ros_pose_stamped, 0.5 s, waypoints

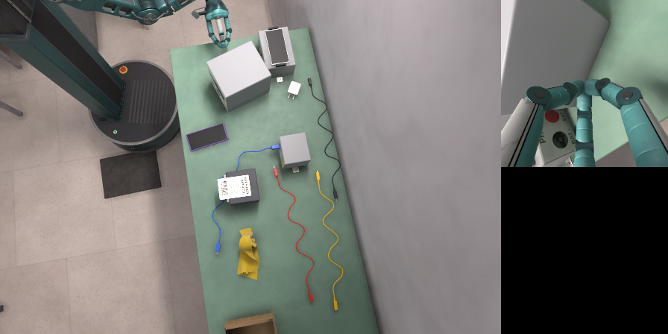R 579 2 81, 23 -79 -57, -16 54 -82, 0, tips 0 -8 152, 7 4 153, -7 4 153. Base. Camera 723 -719 1253, -1 19 -98, 100 5 0
pose: {position: {x: 0.5791, y: 0.0023, z: 0.0809}, orientation: {x: -0.128, y: 0.876, z: -0.460, w: 0.066}}
gripper: {position: 0.0000}
thumb: {thumb_x: 0.0000, thumb_y: -0.0077, thumb_z: 0.1525}
index: {index_x: 0.0070, index_y: 0.0040, index_z: 0.1526}
middle: {middle_x: -0.0069, middle_y: 0.0040, middle_z: 0.1529}
base: {forward: 0.0000, left: 0.0000, turn_left: 0.000}

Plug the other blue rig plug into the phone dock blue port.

pose: {position: {x: 0.6177, y: -0.0100, z: 0.0589}, orientation: {x: -0.116, y: 0.870, z: -0.474, w: 0.064}}
thumb: {thumb_x: 0.0000, thumb_y: -0.0048, thumb_z: 0.1506}
index: {index_x: 0.0028, index_y: 0.0019, index_z: 0.1496}
middle: {middle_x: -0.0028, middle_y: 0.0019, middle_z: 0.1499}
base: {forward: 0.0001, left: 0.0000, turn_left: 0.000}
